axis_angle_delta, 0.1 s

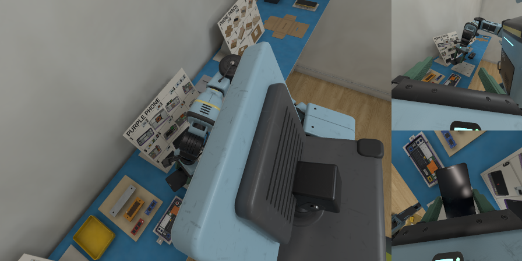R 431 -46 966, 19 30 -94, 86 -51 1, 72. L 341 329 1187, 29 -94 -16, -95 -26 -15, 110. Base. Camera 218 132 1760, 26 -43 -87, -92 -37 -10

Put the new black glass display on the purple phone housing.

right position: 0.2 5.4 -0.3; rotation: 0.04 -0.03 1.00 6.3; gripper: 6.9
left position: 0.0 0.0 0.1; rotation: -0.28 -0.95 0.13 0.1
